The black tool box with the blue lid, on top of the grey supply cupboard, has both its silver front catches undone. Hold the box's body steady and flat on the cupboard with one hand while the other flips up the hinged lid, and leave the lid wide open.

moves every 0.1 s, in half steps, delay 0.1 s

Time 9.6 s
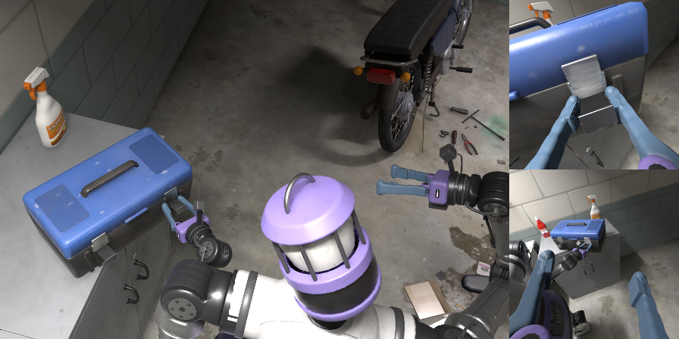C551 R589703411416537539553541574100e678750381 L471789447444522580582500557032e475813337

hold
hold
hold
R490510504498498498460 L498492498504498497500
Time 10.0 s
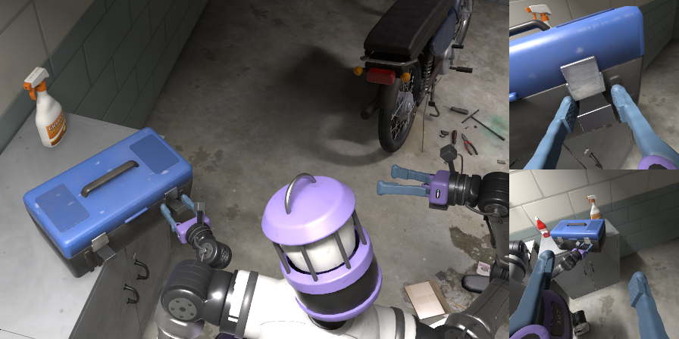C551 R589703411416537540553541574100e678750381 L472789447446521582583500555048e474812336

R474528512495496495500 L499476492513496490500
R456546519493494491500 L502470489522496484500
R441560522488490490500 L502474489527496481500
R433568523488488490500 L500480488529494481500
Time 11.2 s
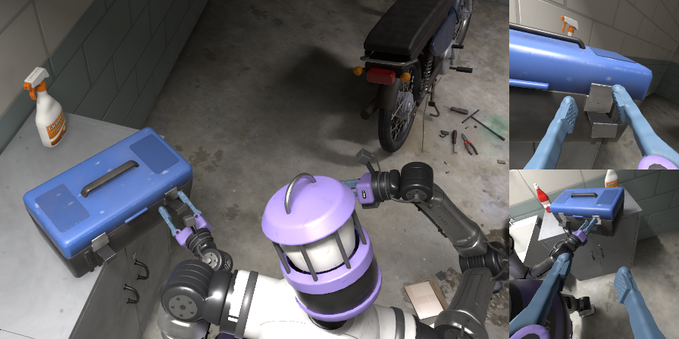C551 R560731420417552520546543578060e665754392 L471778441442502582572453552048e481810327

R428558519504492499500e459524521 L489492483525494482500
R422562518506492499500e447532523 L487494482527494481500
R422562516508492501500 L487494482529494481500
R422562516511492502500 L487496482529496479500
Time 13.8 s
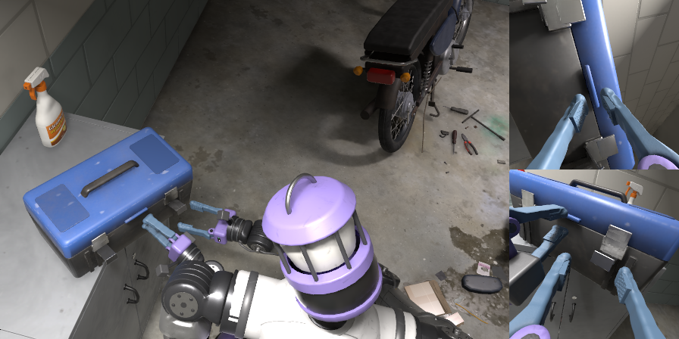C551 R479787437407516534535500594063e606786391 L457780426421479557514402484019e485807318

R477504522e472474513
Re496482513
R500500502500500500492
R495500507e497484509 L498500500500502500500
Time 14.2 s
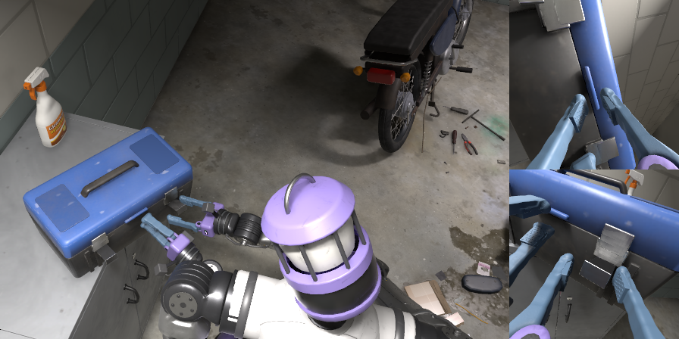C551 R474788442409521537538500593050e599780395 L456780427421478557515403484019e485807318

R489500510e489480510 L496498501
R488500512 L496498501
R491500509 L496498501500500502500
R493500507 L494498501
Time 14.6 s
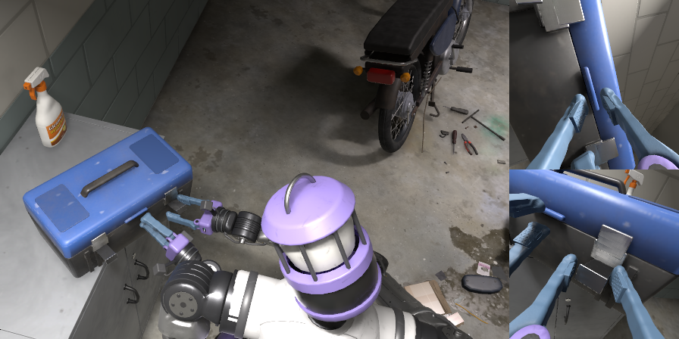C551 R472788444409521537538500593047e598777396 L455779427421478558515403484019e484806318

R495500505500500500494 L494498501500502502500
R496500503 L496498503
R496500503 L496500503
hold
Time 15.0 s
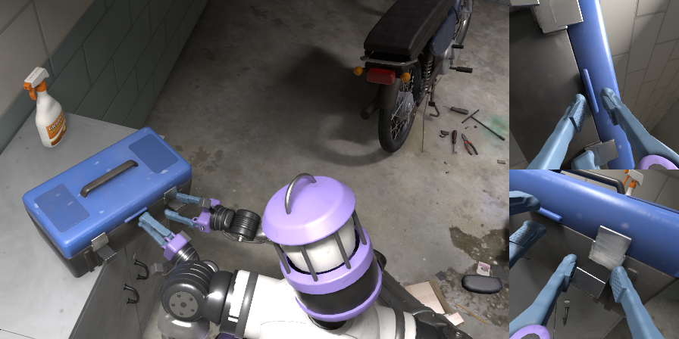C551 R471788445409520537538500593045e596775396 L454779427422477558516403483019e482806317

hold
hold
hold
L489498510
L481496519502498502500
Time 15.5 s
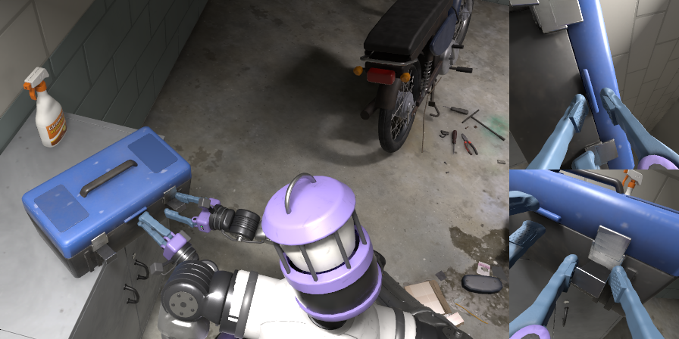C551 R471788445410520537538500592044e596776396 L454779427422477558516403483019e482807318

R498500498 L486496516
L493494509
L495478505
R499498496 L497462505502500502500
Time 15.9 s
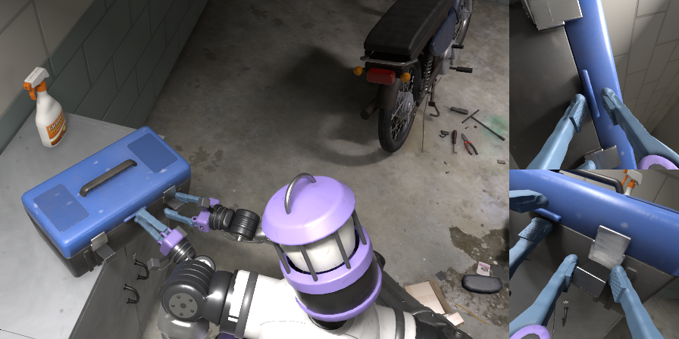C551 R471788446410520538539500592044e595775396 L451778430422476557517403483019e482808321

L495448505505498505500
L493440507507498505500e491512530
R500498498e504484512 L491434509507500505500e490514540
Re504482514 L486428514507498507500e492518552
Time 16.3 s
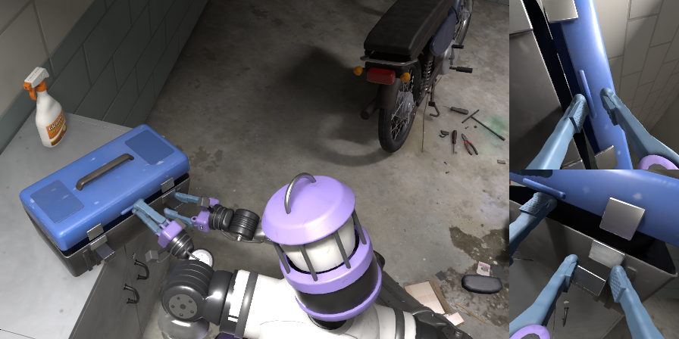C551 R470788445410521538539500592043e595775397 L450766431422472556520404480019e481811328

R500498498 L477422522507498507500e489520569
L470420531509498507500e481520584
L460422539509498507500e473514595
L453426546507498507500e463506601
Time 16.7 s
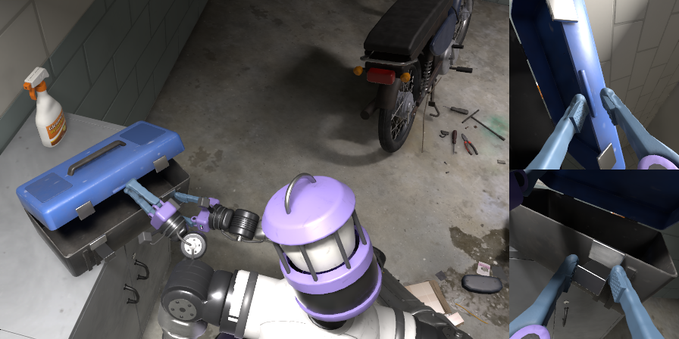C551 R470788445410521538538500592043e596774397 L445749437423465553525406475019e477815346

L445430551505498503500e458498606
L440436556500498498500e457488610
L438446558490496487500e463478621
R498500500 L438456558480494479500e468466631
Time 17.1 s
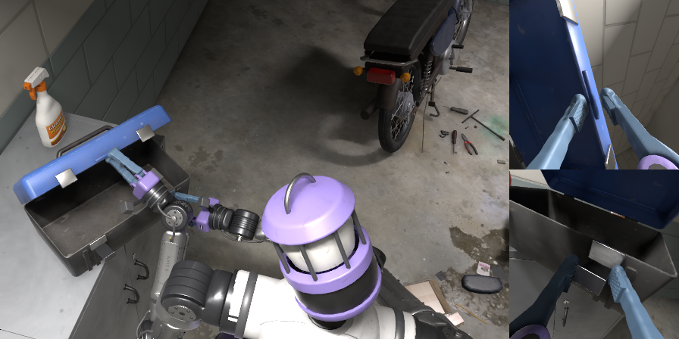C551 R470788445410521537538500592043e596774397 L432734449422464551526407474019e468812371

L441468560476494475500e473454626
L439476562476494475487
L441486562476494475500
L443492560476496477500
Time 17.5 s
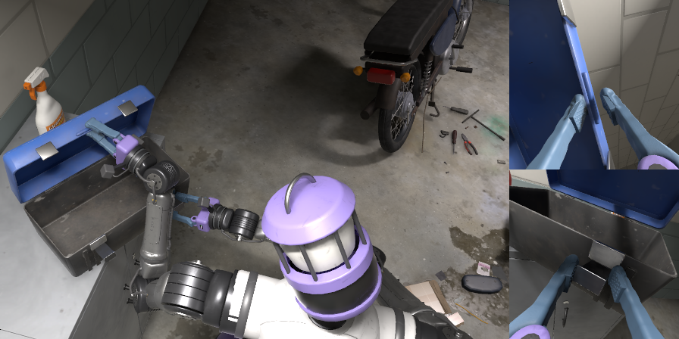C551 R470788446409520537538500592043e596773397 L420728461415486551510401489018e463805391

L450492553478496479500
L457494545481496483500
L464496538486498486500
L470498531488498488500
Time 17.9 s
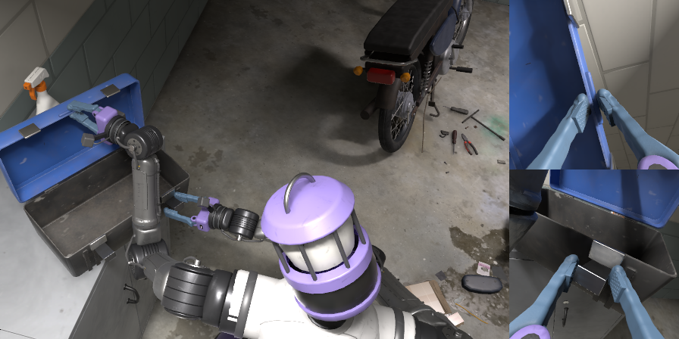C551 R470788446410521537538500592043e596773397 L407728473413509549493400507010e460793407

L477500524493498491500
L485498519495500495500
L493496509
hold
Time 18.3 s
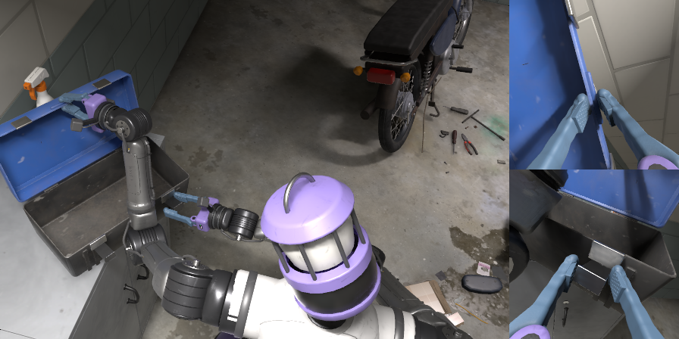C551 R470788446410521537538500592043e595773397 L401729479414521547485402516010e458786413

R502498498
hold
L502494498
R502498498500498500522 L500498498502500500520
hold
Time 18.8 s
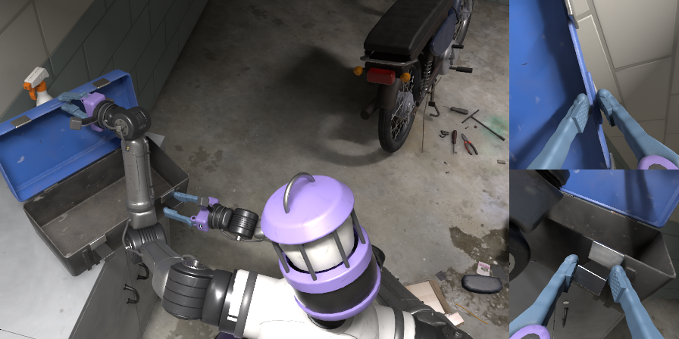C551 R470788446409521537538500592043e595773398 L401729479414521547485402516010e458786413

hold
L502504502
R500500500 L502506502
R508498497 L510502496
